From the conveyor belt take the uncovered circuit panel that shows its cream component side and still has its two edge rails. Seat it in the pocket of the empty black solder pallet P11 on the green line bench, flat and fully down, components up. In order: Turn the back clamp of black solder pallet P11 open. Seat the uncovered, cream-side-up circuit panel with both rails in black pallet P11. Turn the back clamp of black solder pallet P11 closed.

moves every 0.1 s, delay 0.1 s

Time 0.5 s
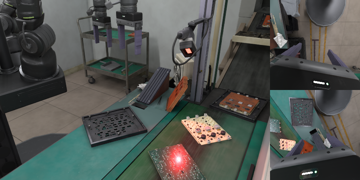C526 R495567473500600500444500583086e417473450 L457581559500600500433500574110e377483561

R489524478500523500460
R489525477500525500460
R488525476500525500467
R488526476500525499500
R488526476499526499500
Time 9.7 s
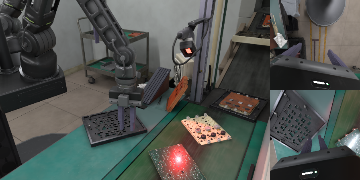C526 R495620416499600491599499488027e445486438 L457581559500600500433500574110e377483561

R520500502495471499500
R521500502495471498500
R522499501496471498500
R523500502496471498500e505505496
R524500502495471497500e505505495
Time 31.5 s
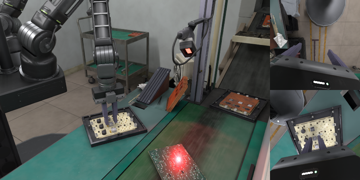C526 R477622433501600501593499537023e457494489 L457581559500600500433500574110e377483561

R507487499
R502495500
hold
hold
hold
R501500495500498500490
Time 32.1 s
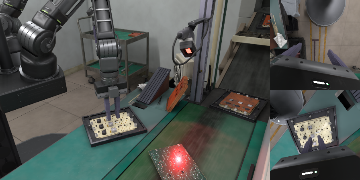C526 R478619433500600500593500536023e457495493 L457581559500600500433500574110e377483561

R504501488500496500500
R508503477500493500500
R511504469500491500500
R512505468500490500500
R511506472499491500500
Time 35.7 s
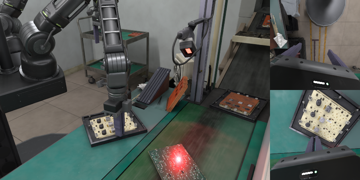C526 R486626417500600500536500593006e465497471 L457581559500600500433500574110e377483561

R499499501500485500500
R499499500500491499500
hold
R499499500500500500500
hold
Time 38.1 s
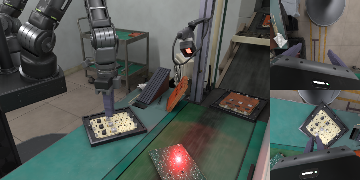C526 R477607422500600500522500598013e449485480 L457581559500600500433500574110e377483561

R499499500
hold
R499499500500500500540
R499499500500500500540
R499499500500500500540
R499499500500500499540
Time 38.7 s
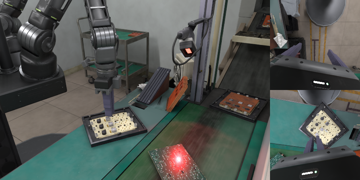C526 R477607422500600500522500597021e450485480 L457581559500600500433500574110e377483561

R498499500500500499534
R498499500500500500500
hold
hold
hold
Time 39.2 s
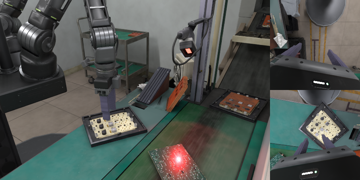C526 R477607422500600500522500597060e449485480 L457581559500600500433500574110e377483561

hold
hold
R500501499500504500460
R501503498500509500460
R503506497500517500460
R505510496500525500500
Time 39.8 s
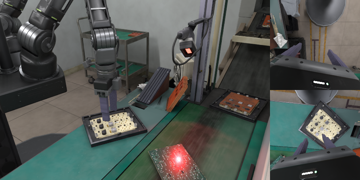C526 R478609421500600500537500593053e452487481 L457581559500600500433500574110e377483561

R507513494500532500461e518515501
R507514493500536499500e519517500
R508515493500538499500e521520502
R508515493500538500500e521522502
R507514494500534500500e517520501
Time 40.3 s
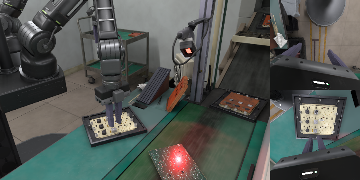C526 R483618417499600500587501549014e464498481 L457581559500600500433500574110e377483561

R505513495500529499500e517524507
R504512496500520499500e519533515
R502513498500511499500e517533514
R500511499e511523509
R499506500500501500500e506513506
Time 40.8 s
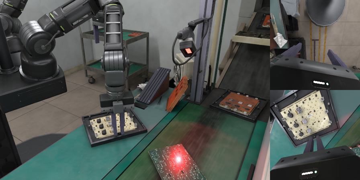C526 R485625415500600500598500518014e473513486 L457581559500600500433500574110e377483561

R499503501e502506504
Re501504502
R499499500
hold
hold
R499499500500500500486
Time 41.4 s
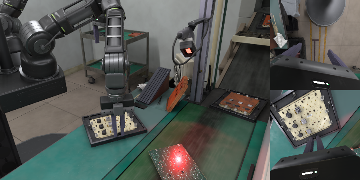C526 R485626415499600500598500517014e474515487 L457581559500600500433500574110e377483561

hold
hold
hold
hold
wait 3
R500499500500496499500
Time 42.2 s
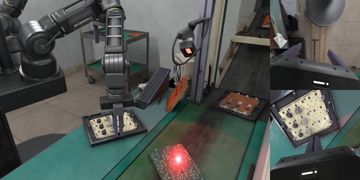C526 R485626415499600500598501517006e474515487 L457581559500600500433500574110e377483561

R500499500500491499500
R500499500500488500500
R500499500500487500500
R500499500500488499500
R500499500500490499500
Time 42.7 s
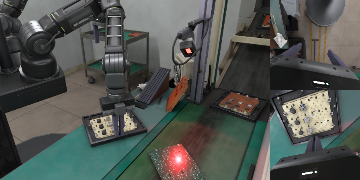C526 R485626415500600500593500538006e473514486 L457581559500600500433500574110e377483561

R500499500500494500500
hold
hold
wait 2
R500499500499493499500
R500499500499488499500
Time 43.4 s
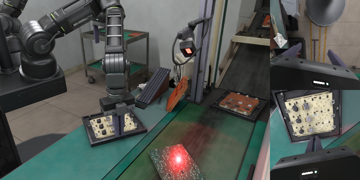C526 R485626415500600500590500544006e473513486 L457581559500600500433500574110e377483561

R500499500500491500500
hold
hold
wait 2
R499499500500500499510
R499499500500500499507
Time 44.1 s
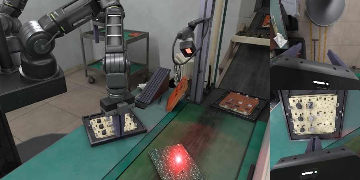C526 R485626416500600500585500553006e473513486 L457581559500600500433500574110e377483561

hold
hold
hold
hold
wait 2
R499492500
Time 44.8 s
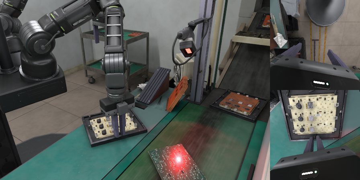C526 R485626416500600500585500553013e473513486 L457581559500600500433500574110e377483561

R498484501
R495474505
R493467510
R491466513
R490468515
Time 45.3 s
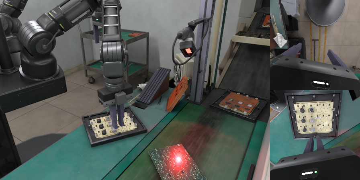C526 R483614419501600500585500553013e466506493 L457581559500600500433500574110e377483561

R491477512
R494486507
R497493503
hold
hold
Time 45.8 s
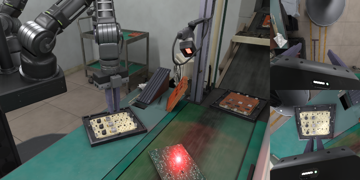C526 R481605423500600500585500553013e461503498 L457581559500600500433500574110e377483561

R498499500500500500540
R498499500500500500540
R499499500500500500540
R499499500500500500540
R499499500500500500540
R499499500500500500537
hold
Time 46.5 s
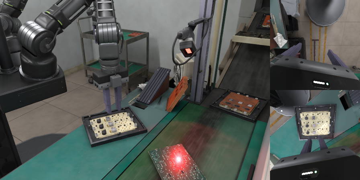C526 R481605423500600500585500553037e461503498 L457581559500600500433500574110e377483561

hold
hold
hold
hold
hold
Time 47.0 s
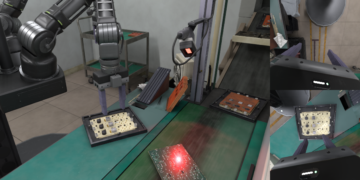C526 R481605423500600500585500553060e461503498 L457581559500600500433500574110e377483561

hold
hold
hold
hold
hold
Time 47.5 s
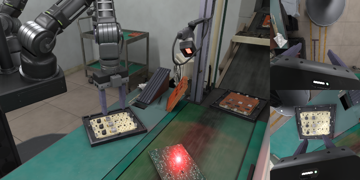C526 R481605423500600500585500553060e461503498 L457581559500600500433500574110e377483561

hold
hold
hold
hold
hold
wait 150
done
